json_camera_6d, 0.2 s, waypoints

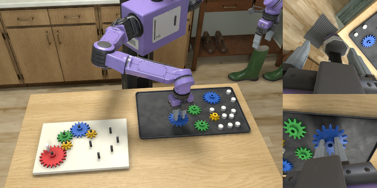R 164 95 1305, 1 73 68, -94 23 -23, 22. L 571 -249 1416, 0 73 68, -75 45 -48, 94. Base. Camera 1912, -1 -73 -68
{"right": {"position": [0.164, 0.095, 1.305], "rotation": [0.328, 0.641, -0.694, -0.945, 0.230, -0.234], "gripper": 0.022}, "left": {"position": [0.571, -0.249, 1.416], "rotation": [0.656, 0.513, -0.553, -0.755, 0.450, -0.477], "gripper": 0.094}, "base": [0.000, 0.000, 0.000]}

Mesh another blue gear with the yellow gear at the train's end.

{"right": {"position": [0.112, 0.084, 1.271], "rotation": [0.353, 0.635, -0.687, -0.936, 0.247, -0.253], "gripper": 0.000}, "left": {"position": [0.570, -0.249, 1.416], "rotation": [0.656, 0.513, -0.554, -0.755, 0.451, -0.477], "gripper": 0.094}, "base": [0.000, 0.000, 0.000]}
